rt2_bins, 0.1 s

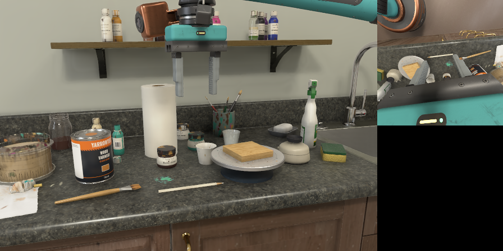R 401 427 262, 0 0 -100, 1 100 0, 61. Camera -156 655 337, 91 -34 -24, -36 -93 -2

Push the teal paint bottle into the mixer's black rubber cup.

0 140 131 122 129 124 123 114
